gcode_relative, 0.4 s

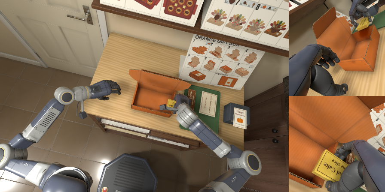R 529 -119 1019, 0 0 -100, 100 -2 0, 55, tips 15 11 124, 24 81 125, 7 81 125, -10 43 56, -22 42 51. L 485 216 1062, 25 -34 -91, -53 73 -42, 53, tips 15 -13 125, 21 -81 125, 4 -81 125, -13 -81 122, -28 -84 109. Base. Camera 207 63 1876, 36 -1 -93, 23 -97 9

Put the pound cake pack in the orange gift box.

T1 G91 G1 X15.3 Y88.2 Z-2.3 A0.3 B0.2 C1.7 S40.4
T2 G91 G1 X-0.1 Y0.3 Z0.0 A0.0 B0.0 C0.0 S53.1
